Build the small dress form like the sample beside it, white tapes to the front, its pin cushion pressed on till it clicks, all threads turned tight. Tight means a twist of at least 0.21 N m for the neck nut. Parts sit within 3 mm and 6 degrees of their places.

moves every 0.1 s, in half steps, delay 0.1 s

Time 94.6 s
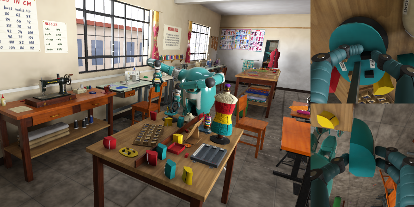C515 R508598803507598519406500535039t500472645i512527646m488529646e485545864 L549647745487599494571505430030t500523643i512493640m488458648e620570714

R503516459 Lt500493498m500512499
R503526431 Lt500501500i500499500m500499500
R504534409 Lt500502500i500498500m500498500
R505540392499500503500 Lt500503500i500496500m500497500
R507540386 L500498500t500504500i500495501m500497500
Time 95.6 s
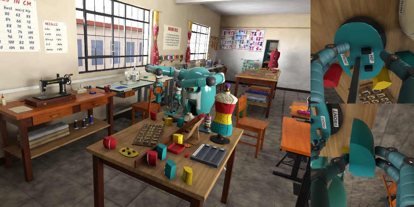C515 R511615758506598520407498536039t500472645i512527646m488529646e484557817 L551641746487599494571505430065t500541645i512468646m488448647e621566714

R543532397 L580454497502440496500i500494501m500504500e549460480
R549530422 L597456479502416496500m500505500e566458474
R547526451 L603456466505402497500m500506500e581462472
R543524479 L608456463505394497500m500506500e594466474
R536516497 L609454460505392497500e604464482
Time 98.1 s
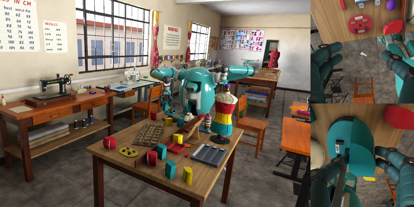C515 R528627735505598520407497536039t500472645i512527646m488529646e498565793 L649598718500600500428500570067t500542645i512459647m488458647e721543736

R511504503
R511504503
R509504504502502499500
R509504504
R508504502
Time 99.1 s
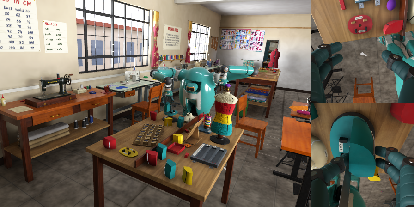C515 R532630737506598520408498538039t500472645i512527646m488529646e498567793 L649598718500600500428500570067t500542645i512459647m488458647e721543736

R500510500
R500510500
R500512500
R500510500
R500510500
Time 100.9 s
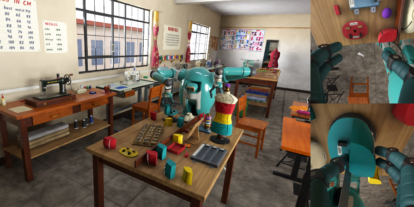C515 R532634737506598520408498538042t500471645i512529646m488530646e498569793 L636604715502600503424500564067t500542645i512459647m488458647e708543723

R500480496t500493500i500506500m500506500 L390552480505484497500
R493462492500498500500t500495500i500504500m500503500 L387552479505482497500e380522448
R474454504500484500500t500493500i500507500m500506500 L390552480505482497500
R451454520498470501500 L389552478505484497500
R427456537497454499500t500496500 L390554480508482498500
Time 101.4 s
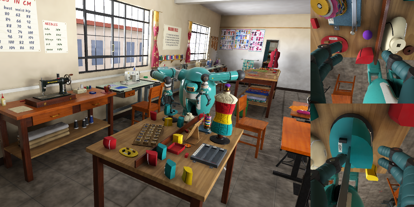C515 R530627736505598520406498533055t500464645i512535646m488536646e498566793 L606618709506599509414500551067t500542645i512459647m488458647e677550707

R409458550496442500500 L390554480508480498500
R399460558496436500500 L389554478505482497500
R401458561497432499500 L392552478503486498500
R407454570497426499500e463468594 L400550481504486500500
R421456578496420498500e468468606 L413544482504488500500
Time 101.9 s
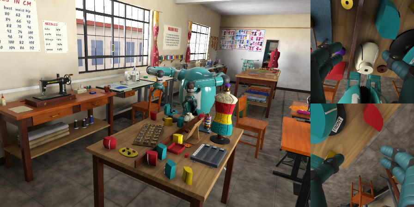C515 R506616749496599516402499481062t500460645i512539646m488539646e487560811 L576633703507598517407501537067t500542645i512459647m488458647e644562705

R445458584495410496500e475474610 L433534486503490501500
R471464587496402493500e483478612 L454522490501494502500
R497468588498398492500e492478612 L478510494
R515472591500394493500e501476611
R532476593500394493500 L499498498500500500500
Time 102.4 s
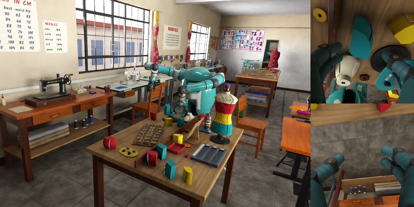C515 R493605772491600504450499414062t500460645i512539646m488539646e481552842 L560642701506598520404500530067t500542645i512459647m488458647e626570711

R543478595501394490500
R545480592504400491500
R545482583505408492500
R536486565506426494500
R524490544504450495500
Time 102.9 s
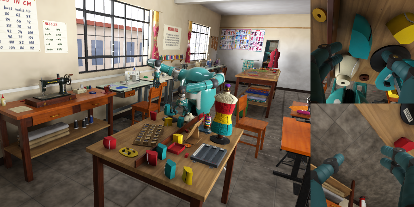C515 R504599796497600499541500409062t500460645i512539646m488539646e486545869 L560641700506598520404500530067t500542645i512459647m488458647e626570711

R511494522502474496500
R503498505
hold
hold
R500500500 L503518501
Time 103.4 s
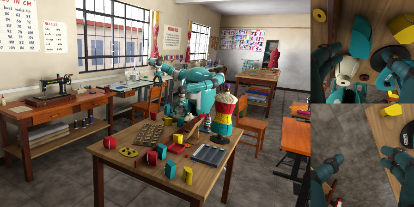C515 R507597802500600500561500421062t500460645i512539646m488539646e489544875 L560641700506598520404500530067t500542645i512459647m488458647e626570711

L505536501
L505546504
L505542504498498501500
L503538505e503514501
L503532505e499510503
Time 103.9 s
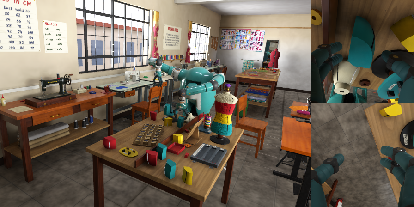C515 R507598802500600500561500421062t500460645i512539646m488539646e489544875 L561650701506598520404500529067t500542645i512459647m488458647e627575711

L500520504
hold
hold
Lt500496501i500504500m500504500
Lt500488501i500512500m500512500
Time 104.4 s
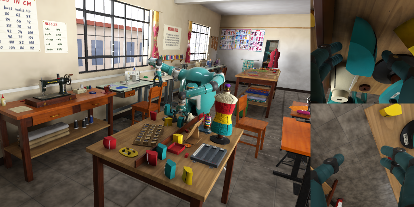C515 R507597802500600500561500421062t500460645i512539646m488539646e489544875 L561654702506598520404500529067t500542645i512459647m488458647e627577711

Lt500488500i500512500m500512500
Lt500488500i500512500m500512500
Lt500494500i500505500m500510500
Lt500500499i500506500m500500499
Lt500495498i500503499m500504499
Lt500487497i500507498m500508498
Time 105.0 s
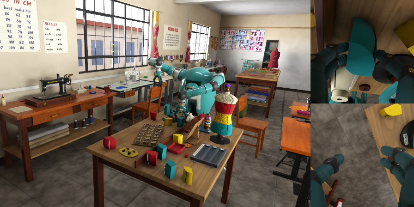C515 R507597802500600500561500421062t500460645i512539646m488539646e489544875 L561654702506598519404500529046t500533646i512472647m488468647e627577711

Lt500481495i500511497m500513497
Lt500481495i500512497m500514497
Li500513497m500515497
hold
L500498500
L500486500
L500472500
L500458500
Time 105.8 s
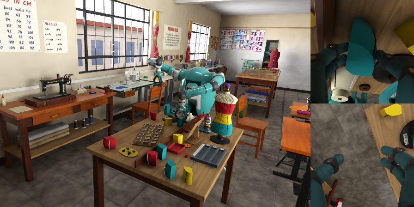C515 R507598802500600500561500421062t500460645i512539646m488539646e489544875 L561653702506598519404500529042t500530645i512472647m488468647e627576711

L501450502
L500454500
L500470500
L500486500
L500494500
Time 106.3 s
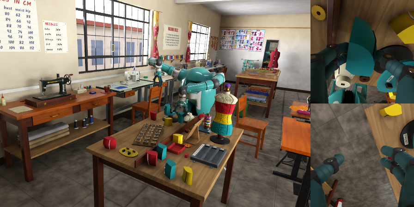C515 R507597802500600500561500421062t500460645i512539646m488539646e489544875 L561643702506598519404500529042t500530645i512472647m488468647e628570710

hold
hold
L506484510500518500500
L515468521500538500500
L523448535500562500500e515460494
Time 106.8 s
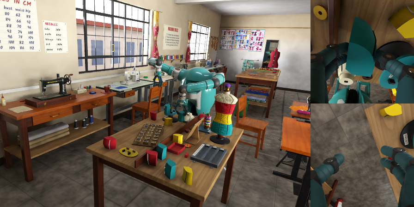C515 R507598802500600500561500421062t500460645i512539646m488539646e489544875 L562640703508598519407500537042t500530645i512472647m488468647e629569710

L530434547500580500500e518450494
L535422554500592500500e520448498
L538416556500600500500e521446499
L539416558502602499500e520448502
L538420559502600499500e518452503
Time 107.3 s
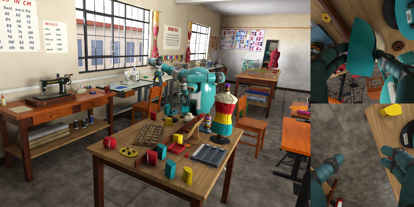C515 R507597802500600500561500421062t500460645i512539646m488539646e489544875 L571620717518598507463500593042t500530645i512472647m488468647e634556709

L531428556500600500500e515456505
L527440554502600499500e510466506
L520452549501600497500e503474505
L512464547499600498500e499480505
L500484551500602500500e491494505
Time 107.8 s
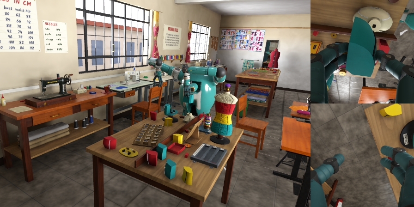C515 R507598802500600500561500421062t500460645i512539646m488539646e489544875 L579604731517598489554500584042t500530645i512472647m488468647e638545710

L487500552502600499500e482502506
L470532548501600497500
L457558542502600499500
L448570538500598500500
L446572535500592500500
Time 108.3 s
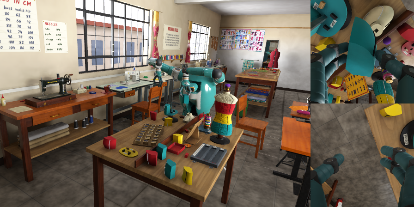C515 R507598802500600500561500421062t500460645i512539646m488539646e489544875 L571610743502598480600499505042t500530645i512472647m488468647e632549711

L449562524500570500500
L455546511501542502500
L459532501501520502500e477514509
L466520497
L481508495
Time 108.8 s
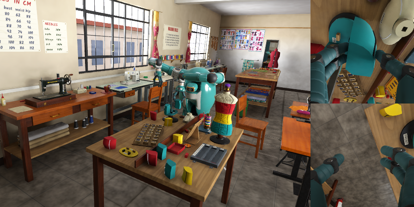C515 R507598802500600500561500421062t500460645i512539646m488539646e489544875 L558624747492598481592500460042t500530645i512472647m488468647e623559713

L495502499500500500500
hold
hold
L500500500
L496502500498500501500
L493504500
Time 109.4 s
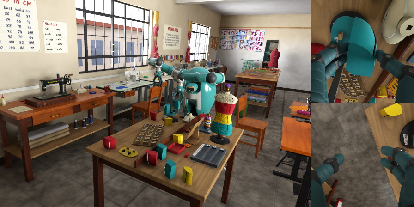C515 R507597802500600500561500421062t500460645i512539646m488539646e489544875 L557625747492598481592500460042t500530645i512472647m488468647e621560714

L492506498
L492506498
L492506498498498501500
L491506501
L491506501497500499500
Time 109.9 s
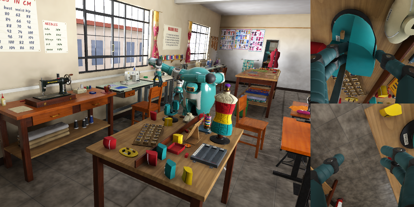C515 R507597802500600500561500421062t500460645i512539646m488539646e489544875 L554627746492598480592500461042t500530645i512472647m488468647e620561715

L493506500
L495506499
L497508499
L500510500
L500510500
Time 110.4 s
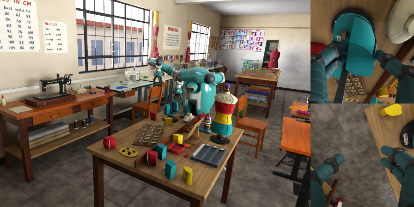C515 R507597802500600500561500421062t500460645i512539646m488539646e489544875 L553629746492597479592499461042t500530645i512472647m488468647e618562716

L500510500
L500510500
L500510500
L500510500
L500510500
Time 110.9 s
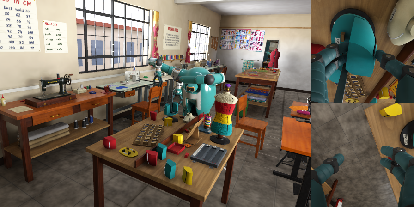C515 R507597802500600500561500421062t500460645i512539646m488539646e489544875 L553631746492597479592499460042t500530645i512472647m488468647e618563716

L501510502
L501510502
L500510500
L500510500
L500508500
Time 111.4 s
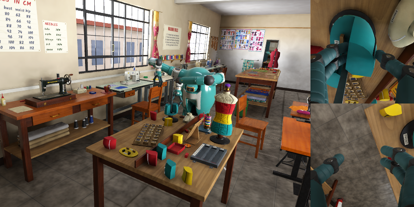C515 R507597802500600500561500421062t500460645i512539646m488539646e489544875 L553634746492597479592499460042t500530645i512472647m488468647e617565716

L500500500
hold
hold
hold
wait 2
Lt500485496i500512497m500513497
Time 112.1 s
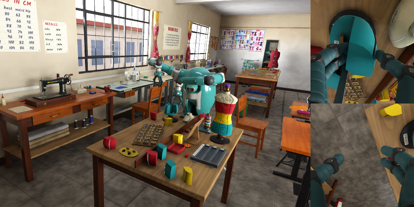C515 R507597802500600500561500421062t500460645i512539646m488539646e489544875 L553634746492597479592499460043t500530645i512472647m488468647e617565716

Lt500493499i500505499m500506499
Lt500501500i500499500m500499500
Lt500502500i500498500m500498500
Lt500502500i500497500m500497500
Lt500503500i500496500m500496500
Lt500506500i500493500m500494500
Lm500497500
Lm500499500
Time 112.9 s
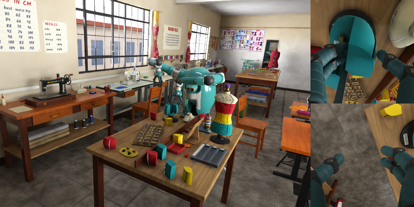C515 R507597802500600500561500421062t500460645i512539646m488539646e489544875 L553635746492597479592499460052t500535646i512467647m488464647e617565716

Lt500501500m500501500
hold
L502488503
L504470507t500498500i500502500m500502500
L512452512500496500500t500497500
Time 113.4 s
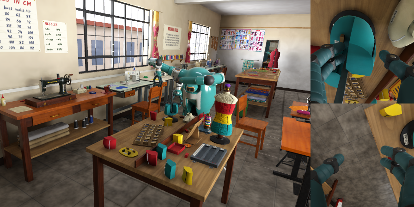C515 R507597802500600500561500421062t500460645i512539646m488539646e489544875 L553633747492597479592499460058t500538646i512463647m488463647e617565716

L523444514500494500500t500499500i500501500m500501500
L543438509500490500500t500499500i500501500m500502500
L567434502502484499500
L586440488506470499500
L600454476508454498500
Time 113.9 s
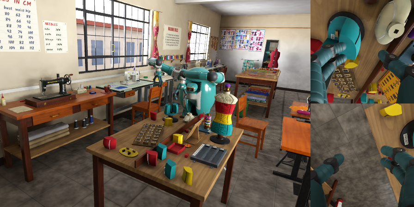C515 R507597802500600500561500421062t500460645i512539646m488539646e489544875 L565616749494598479596500471054t500536646i512465647m488465647e623556713

L605468465508444498500e594474470
L606474462509440499500
L606476460509442499500
L607480457509444499500
L609480456507446500500
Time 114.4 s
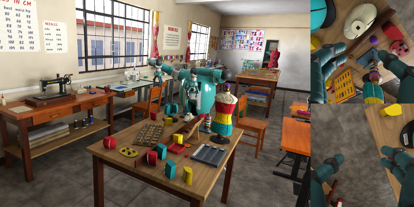C515 R507597802500600500561500421062t500460645i512539646m488539646e489544875 L593608739503599486598500522054t500536646i512465647m488465647e650550706

L610480458508446502500
L608480459507446503500
L607482457507448503500
L607480457507448503500
L607480457505448504500
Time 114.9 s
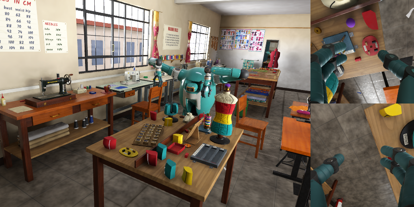C515 R507597802500600500561500421062t500460645i512539646m488539646e489544875 L623602728504600495575500566054t500536646i512465647m488465647e689547711

L600482461503450505500
L592484466503454505500
L570486472502466503500
L549490480501476502500
L528496488501486502500
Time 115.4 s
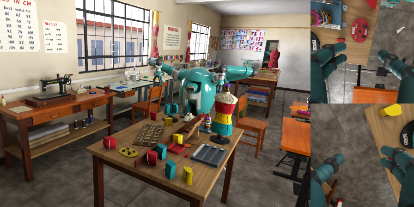C515 R507597802500600500561500421062t500460645i512539646m488539646e489544875 L647598719500600499543501590054t500536646i512465647m488465647e719544733

hold
hold
hold
hold
L500498500
B497497500
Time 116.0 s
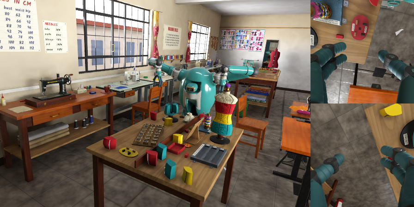C515 R507597802500600500561500421062t500460645i512539646m488539646e489544875 L649598718499600499539501592054t500536646i512465647m488465647e722543737

B494494501
L499500503 B490490501
B486486502
B481482502
B478478503
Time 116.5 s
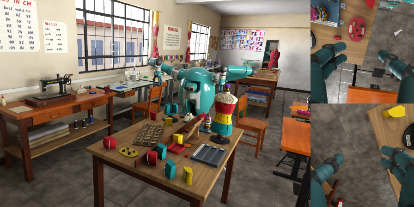C515 R506597807500600500561500421062t500460645i512539646m488539646e487544880 L648598723499600500539501592054t500536646i512465647m488465647e720543742

B475475503
B473472503
B470470504
B468468504
B466466504
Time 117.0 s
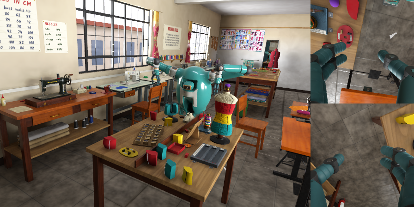C515 R501597825500600500562500422062t500460645i512539646m488539646e482544897 L644598743500600500538501593054t500536646i512465647m488465647e716543763

B464464504
B462462505
B462462505
B461461505
B461462504
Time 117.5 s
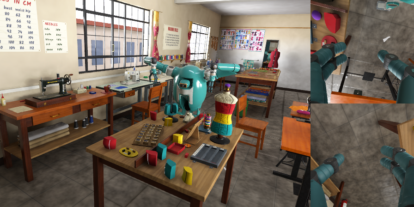C515 R494597851500600500564500423062t500460645i512539646m488539646e474544922 L639598771500600499536501593054t500536646i512465647m488465647e711543792

B462462504
B463462505
B464464505
B466466504
B468468504
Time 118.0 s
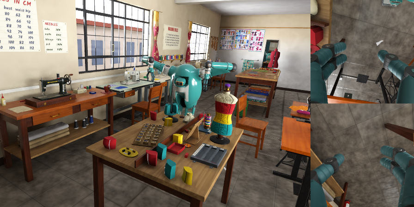C515 R486598877500600500565500424062t500460645i512539646m488539646e465544948 L632598800500600499535501594054t500536646i512465647m488465647e704543822

B470471504
B473473503
B476476503
B479479503
B482482502
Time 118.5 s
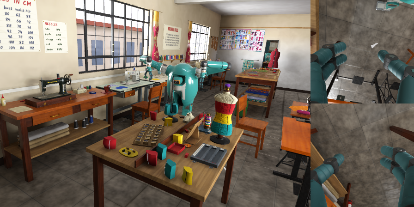C515 R480597897500600500566500425062t500460645i512539646m488539646e458544967 L627598822500600499533501594054t500536646i512465647m488465647e698543844

B486486501
B490490501
B494494501
hold
hold
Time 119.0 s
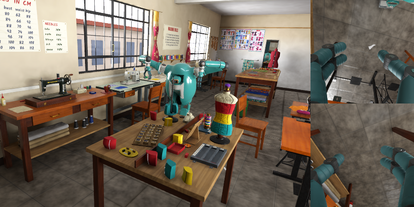C515 R477597905500600500566500425062t500460645i512539646m488539646e454544976 L625598831500600499533501594054t500536646i512465647m488465647e696543854

hold
B503498496
B511493486
B522486472
B532478459
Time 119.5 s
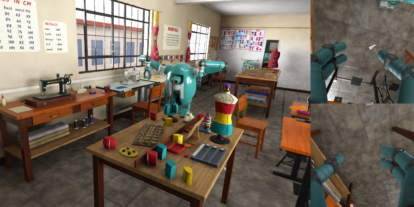C515 R476597906499600500565500424062t500460645i512539646m488539646e453544977 L622598830499600499534501594054t500536646i512465647m488465647e693543851

B541472448
B547468439
B551466434
B552465432
B550465434
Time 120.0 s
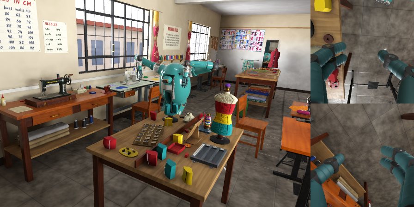C515 R448597916500600500548500413062t500460645i512539646m488539646e441544990 L576598812499600500553501585054t500536646i512465647m488465647e650543819

B547468439
B542472445
B534477456
B525484468
B514491482
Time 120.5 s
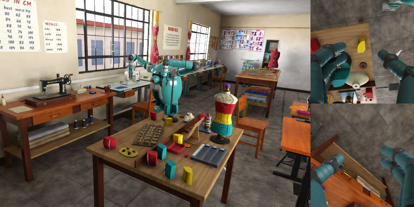C515 R420598933500600500528500404062t500460645i512539646m488539646e430544999 L522598804500600500570500571054t500536646i512465647m488465647e597543795

B505497494
B503499502
B507497507
B513494511
B519492514
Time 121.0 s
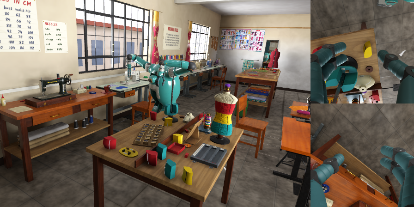C515 R417597935499600500526500403062t500460645i512539646m488539646e427544999 L516598803499600500572501570054t500536646i512465647m488465647e589543792

B524490518
B528488521
B532486525
B537484528
B541482531
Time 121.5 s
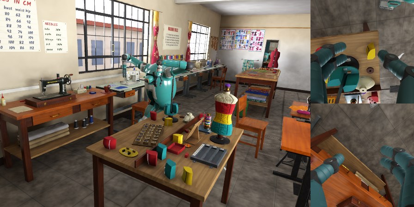C515 R401597924500600500533500406062t500460645i512539646m488539646e406544998 L509598799499600500566501575054t500536646i512465647m488465647e583543794

B544481534
B547480537
B551479540
B555478543
B558476545
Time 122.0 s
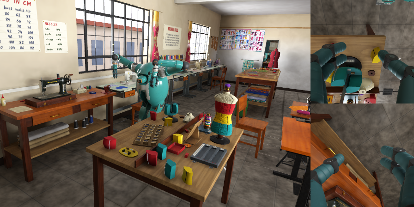C515 R375597901500600500545500411062t500460645i512539646m488539646e370544975 L498598791499600499556501583054t500536646i512465647m488465647e572543796

B560475546
B562475548
B564475549
B567473551
B568472552
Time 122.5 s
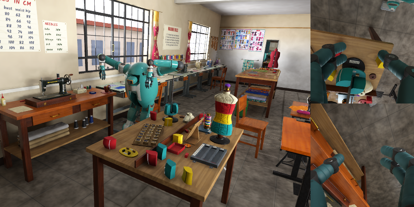C515 R345597864500600500560500420062t500460645i512539646m488539646e327544936 L486598778499600499540501592054t500536646i512465647m488465647e558543796

B568472553
B568473553
B569473554
B569473553
B569472553
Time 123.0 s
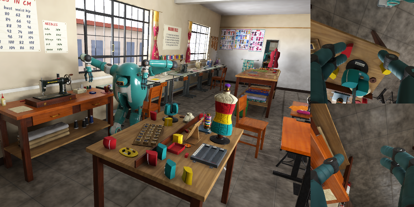C515 R320597817500600500575500434062t500460645i512539646m488539646e288544885 L475598761500600499521501598054t500536646i512465647m488465647e543543793

B567472552
B567473552
B565474550
B563475548
B560476546
